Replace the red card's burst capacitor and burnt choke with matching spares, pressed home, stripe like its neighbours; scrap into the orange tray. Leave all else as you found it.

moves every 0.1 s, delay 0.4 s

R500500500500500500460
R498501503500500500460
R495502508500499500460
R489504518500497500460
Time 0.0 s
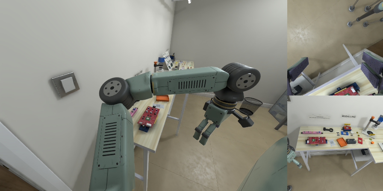C531 R568586319500600500416500446120e479543323

R482506528500494500460
R477508536500491500460
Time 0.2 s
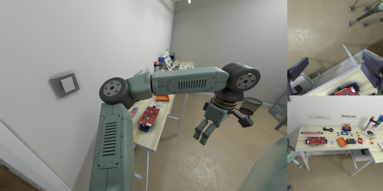C531 R568586319500600500416500446118e479543323

R474510541500489500460
R472510544500488500460
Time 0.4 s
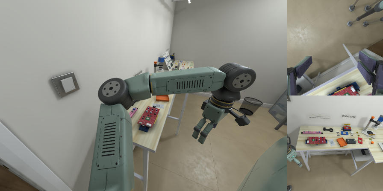C531 R566587321500600500416500445103e478543323

R472510544500488500460
R471511545501487500460
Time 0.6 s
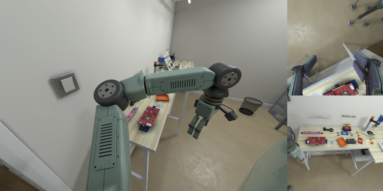C531 R562588328500600500419500441085e474545323

R471510545501488500464
R472510544500488500500
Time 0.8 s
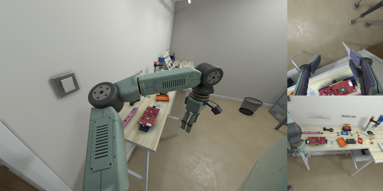C531 R556590338500600500425500434067e469547323

R472510544500488501500
R472510545501488501500
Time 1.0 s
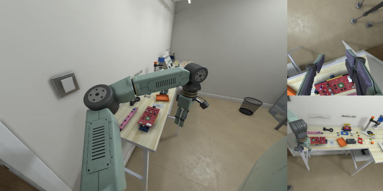C531 R549593348500600499432500427049e465549323

R472510544501488500500
R472511544501487500500
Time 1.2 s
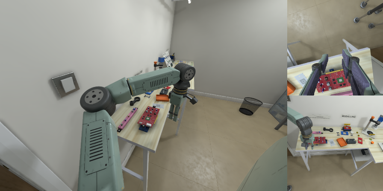C531 R543595358501600499439500421031e462551322

R471512545501487500500
R475512541501489500500
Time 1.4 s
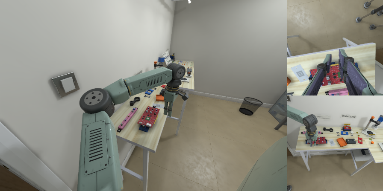C531 R537597367500600499446499416017e461553323

R478513537501490501500
R483514528501493501500
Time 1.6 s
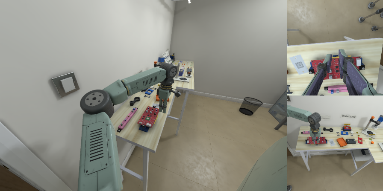C531 R530599377500600499455499411017e460554323

R487515522501496500500
R493513513501498500500
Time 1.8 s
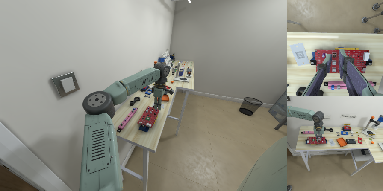C531 R524602387501600499464499407017e461556324

R497510506
R499506502
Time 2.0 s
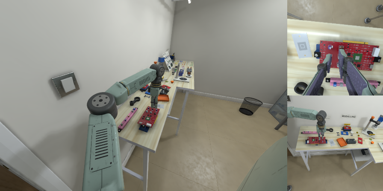C531 R519605395500600499470499405017e463558325

hold
hold
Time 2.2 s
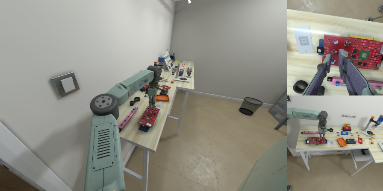C531 R517608399500600499473499404017e464560326

R501500499
R501503499
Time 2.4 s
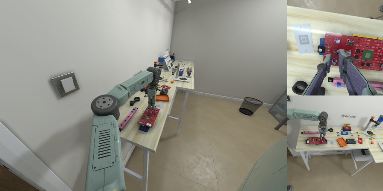C531 R516610400500600500473500404017e465562327

R500507499
R500510500
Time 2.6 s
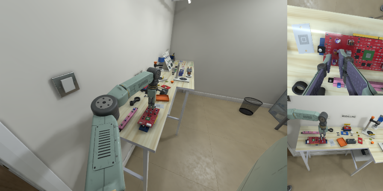C531 R516611400500600500473500404017e464562327

R500512500
R500510500
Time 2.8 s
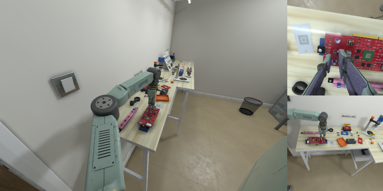C531 R517611399500600500473500404017e464562327

R500506500
hold
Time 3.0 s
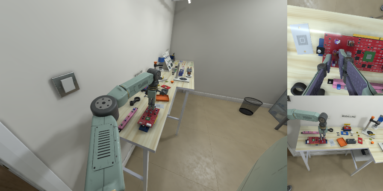C531 R516613399500600500473500404017e464563327

hold
R500500500500500500483
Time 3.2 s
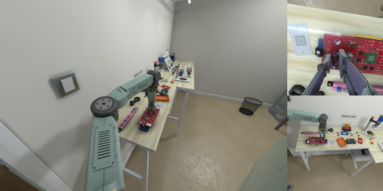C531 R516615399500600500473500404017e463564327

hold
hold
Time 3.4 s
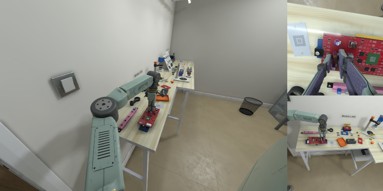C531 R516616399500600500473500404017e463564327

hold
hold
hold
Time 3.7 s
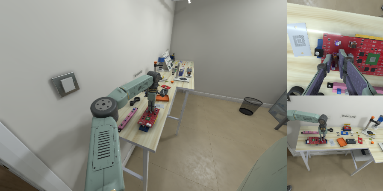C531 R516616399500600500473500404017e463564327

hold
hold
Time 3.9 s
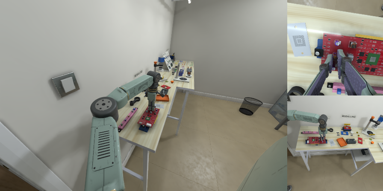C531 R516616399500600500473500404010e463564327

R500496500
R500490500
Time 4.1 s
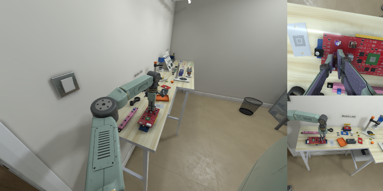C531 R516616399500600500473500404009e463564327

R500483500
R500482500
R500486500
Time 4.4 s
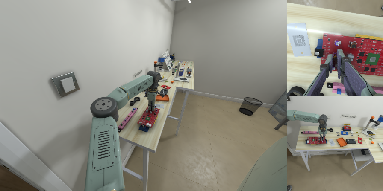C531 R516616399500600500473500404009e463564327

R500491500
R500495500
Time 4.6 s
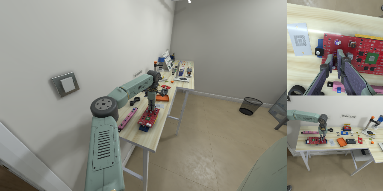C531 R516614399500600500473500404009e463564327

hold
hold
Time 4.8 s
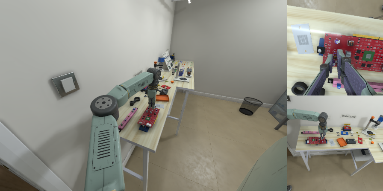C531 R516610399500600500473500404009e464562327

hold
B500499500
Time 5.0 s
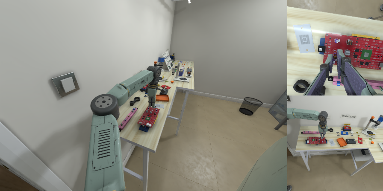C531 R516608399500600500473500404009e465561327

B502494500
B504488501
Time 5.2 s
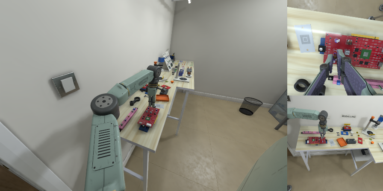C531 R516608399500600500473500404009e465560327

B505482501
B507477501
B509472502
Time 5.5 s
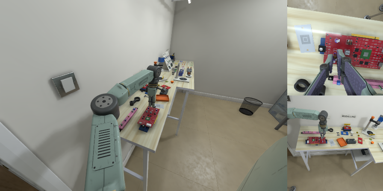C531 R516608399500600500473500404009e465560327

B510468502
R500501500 B510464502
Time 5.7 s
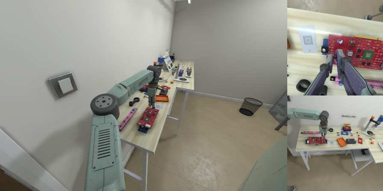C531 R516608399500600500473500404009e464560326

B511462502
B512460503
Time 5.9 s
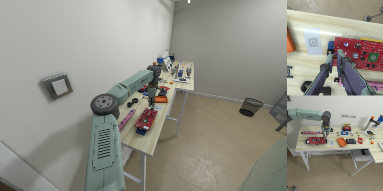C531 R516608399500600500473500404009e464561326

B513459503
B512460503
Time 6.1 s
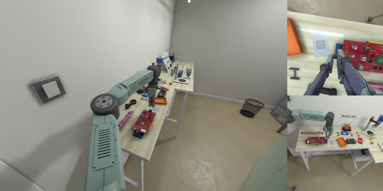C531 R516608399500600500473500404009e464560325

B512461502
B511462502
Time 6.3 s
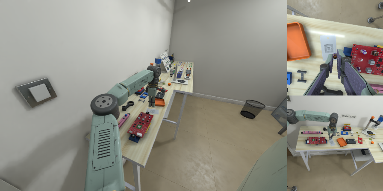C531 R517608399500600500473500404009e463561325

B511465502
B510469502
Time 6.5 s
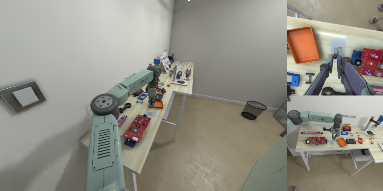C531 R516608399500600500473500404009e463560325

B508473502
B506478502
